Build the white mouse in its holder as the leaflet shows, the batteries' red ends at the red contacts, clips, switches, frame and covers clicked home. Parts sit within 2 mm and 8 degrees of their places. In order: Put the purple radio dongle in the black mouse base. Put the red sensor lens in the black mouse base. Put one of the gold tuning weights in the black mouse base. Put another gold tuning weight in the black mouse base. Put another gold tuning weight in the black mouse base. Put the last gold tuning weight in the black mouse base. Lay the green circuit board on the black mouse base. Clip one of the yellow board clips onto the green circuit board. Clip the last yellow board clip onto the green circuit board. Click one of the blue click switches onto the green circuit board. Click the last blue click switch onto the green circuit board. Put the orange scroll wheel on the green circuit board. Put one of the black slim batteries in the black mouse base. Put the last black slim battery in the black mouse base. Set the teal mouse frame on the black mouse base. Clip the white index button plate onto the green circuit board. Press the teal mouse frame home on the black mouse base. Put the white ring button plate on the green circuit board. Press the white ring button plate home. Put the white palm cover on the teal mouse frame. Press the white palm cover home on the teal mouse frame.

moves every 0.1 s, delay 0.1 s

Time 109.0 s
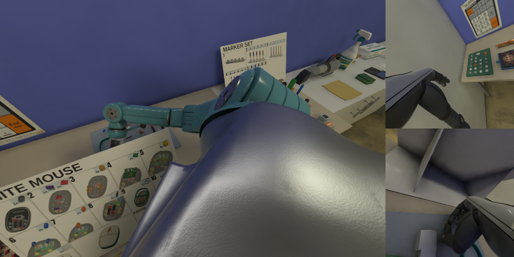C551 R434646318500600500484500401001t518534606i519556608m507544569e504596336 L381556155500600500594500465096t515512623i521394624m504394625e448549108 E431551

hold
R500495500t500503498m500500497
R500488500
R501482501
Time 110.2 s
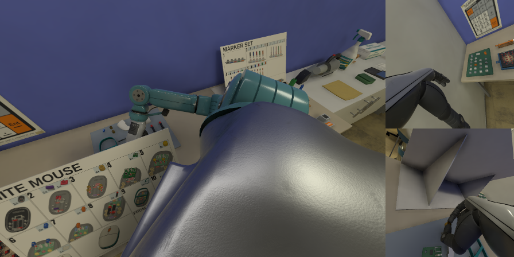C551 R454634330499600499459499409001t518534606i519556608m507545563e530591344 L381556155500600500594500465096t515512623i521394624m504394625e448549108 E431551

R555499512500518500500e566485484
R557501505499517500500e563489472
R559504499499516500500e560493460
R560506495500516499500e556495449
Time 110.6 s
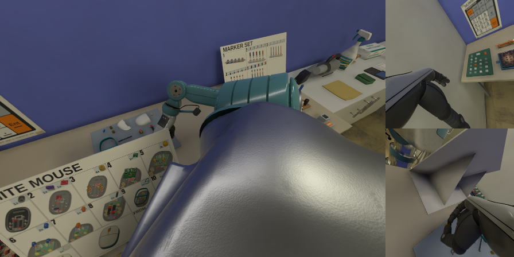C551 R477633336497600498436497423001t518534606i519556608m507545563e559585338 L380556155500600500594500465096t515512623i521394624m504394625e448549108 E431551

R559507490500516499500
R559508487500515500500
R559508485500514500500e535489432
R555507486499513499500e520498429
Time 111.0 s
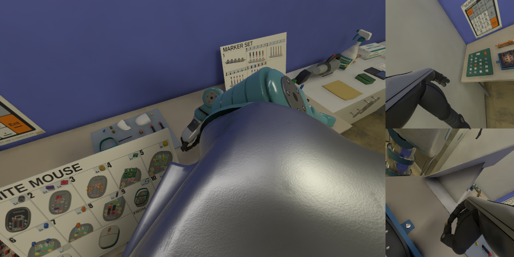C551 R502635332496600499420496440001t518534606i519556608m507545563e581582313 L380556155500600500594500465096t515512623i521394624m504394625e448549108 E431551

R548507487499512499500e507504432
R536509489500509500500e501501451
R519513494500505500500e499501476
R506513498
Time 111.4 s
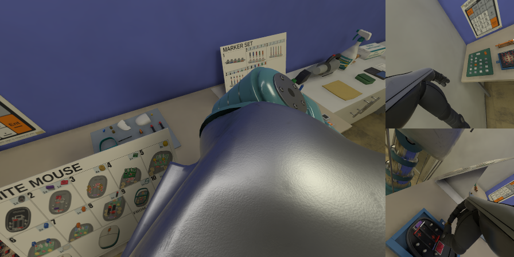C551 R523638327495600500411496455001t518534606i519556608m507545563e587581286 L380556155500600500594500465096t515512623i521394624m504394625e448549108 E431551

R501508500
hold
hold
hold
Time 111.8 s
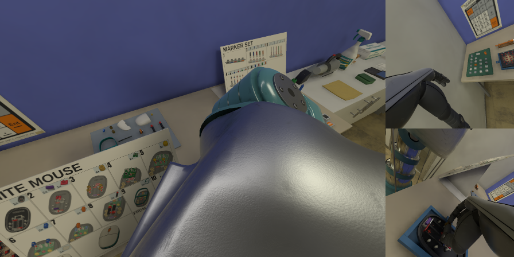C551 R525642327496600500410496456001t518534606i519556608m507545563e586581284 L381556155500600500594500465096t515512623i521394624m504394625e448549108 E431551

R499500500
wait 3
R500501500501500500500
R499502500502501501500
R500503500
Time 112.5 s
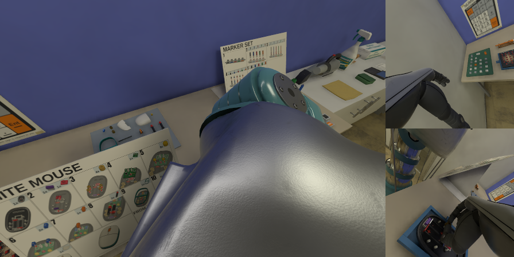C551 R524642327496600500410496456001t518534606i519556608m507545563e586582284 L381556155500600500594500465096t515512623i521394624m504394625e448549108 E431551

R500504500
R500505500
R500504500
R500502500
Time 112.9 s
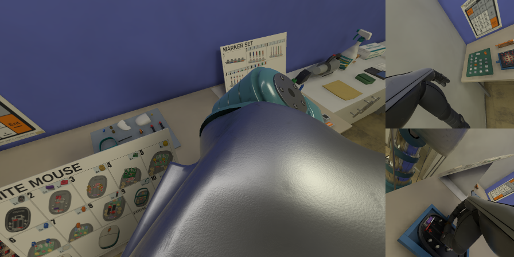C551 R524643327495600501410496457001t518534606i519556608m507545563e586582283 L381556155500600500594500465096t515512623i521394624m504394625e448549108 E431551

hold
hold
Rt499501500i500497499
Rt499500500i500499500
Rt500499500i500501500
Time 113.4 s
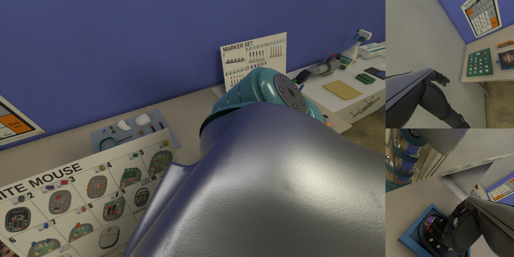C551 R524644327495600501410496457001t518534606i519556608m507545563e586582283 L381556155500600500594500465096t515512623i521394624m504394625e448549108 E431551

Rt501498500i500502500
Rt501497500i500503500
Rt500497500i500503500
Rt499496500i499507500m500499504
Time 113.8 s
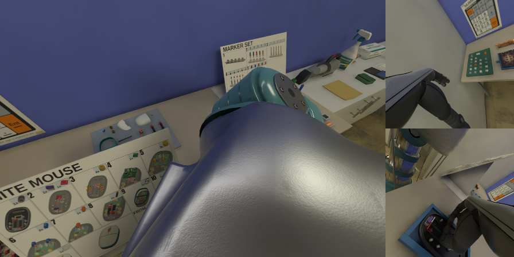C551 R524644327495600501410496457005t519532606i519558608m507545563e586582283 L381556155500600500594500465096t515512623i521394624m504394625e448549108 E431551

Rt499498500i498507500m500499506
Rt499500500i499505500m500500506
Ri500501500m500500506
Rt500501500i500499500m499500505
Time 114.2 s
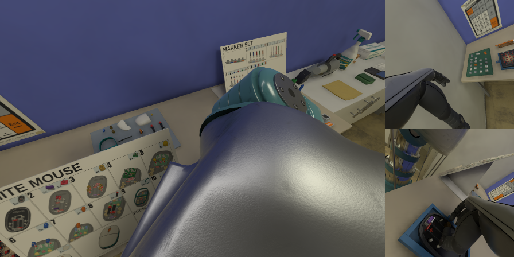C551 R524644327495600501410496457010t518529606i517565608m507544569e586582283 L381556155500600500594500465096t515512623i521394624m504394625e448549108 E431551

Rm499499504
hold
hold
R499491500m500500501
R496482500500499500500
